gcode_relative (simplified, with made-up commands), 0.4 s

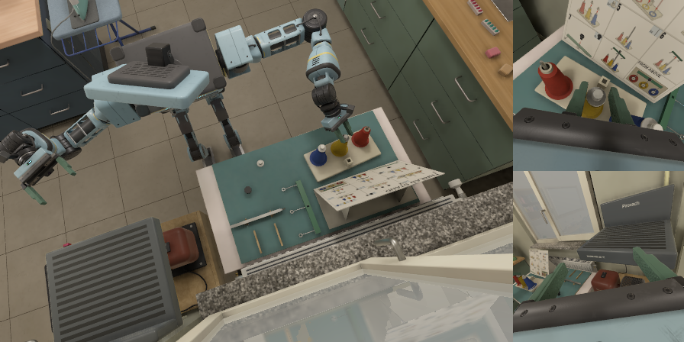R 418 -440 1218, 88 47 -7, 47 -88 -2, 110. L 504 556 928, 66 28 -69, 39 -92 0, 36. Base. Camera 858 123 2037, -30 4 -95, 35 94 -7

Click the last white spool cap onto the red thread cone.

T2 G91 G1 X-8.9 Y-10.7 Z23.9 A0.4 B-0.3 C-2.5 S35.5
